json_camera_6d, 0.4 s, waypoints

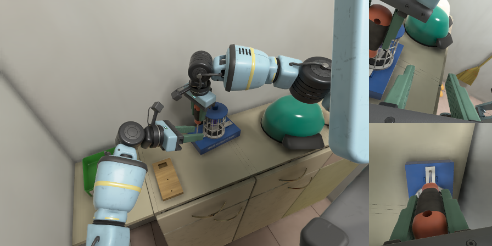R 51 -31 737, 2 64 77, -64 -58 50, 31. L 34 32 633, 88 -4 48, 45 41 -79, 44. Base. Camera 690, -6 -71 -71
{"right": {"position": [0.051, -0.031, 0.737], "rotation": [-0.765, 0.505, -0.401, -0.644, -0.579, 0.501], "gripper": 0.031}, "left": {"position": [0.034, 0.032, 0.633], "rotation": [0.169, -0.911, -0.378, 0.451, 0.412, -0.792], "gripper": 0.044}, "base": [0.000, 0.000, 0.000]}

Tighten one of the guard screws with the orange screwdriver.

{"right": {"position": [0.052, -0.028, 0.740], "rotation": [-0.941, 0.272, -0.200, -0.337, -0.716, 0.612], "gripper": 0.000}, "left": {"position": [0.034, 0.032, 0.633], "rotation": [0.168, -0.911, -0.377, 0.451, 0.412, -0.792], "gripper": 0.044}, "base": [0.000, 0.000, 0.000]}
